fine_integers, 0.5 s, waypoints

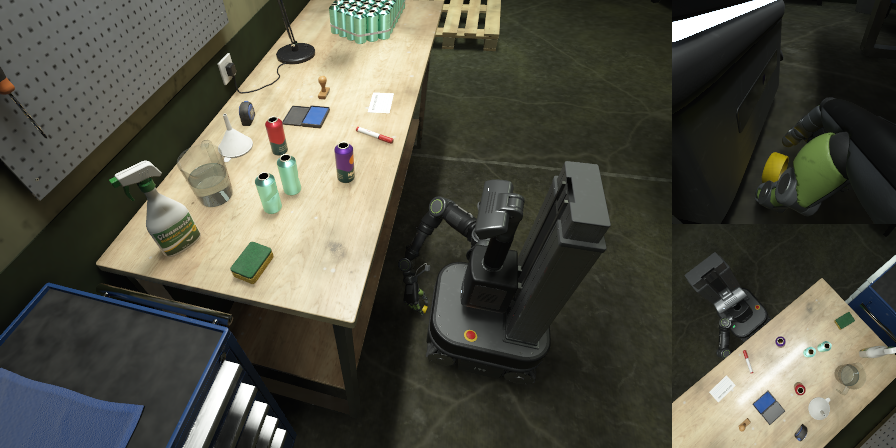R 250 -51 38, -61 11 -79, 17 99 0, 33, tips 16 16 114, 17 80 113, 6 50 71, -12 47 64, -26 44 58. Camera 260 869 1661, 24 -61 -75, -96 -28 -8
25035,-5087,3755,-2105,-24708,-767,3297,1632,1627,11356,1709,8043,11300,633,5045,7083,-1195,4662,6355,-2556,4389,5832

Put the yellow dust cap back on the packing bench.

24567,-5089,2167,-2108,-24721,-767,2457,1635,2356,11359,1699,7913,11292,631,5042,7089,-1194,4662,6364,-2552,4390,5841
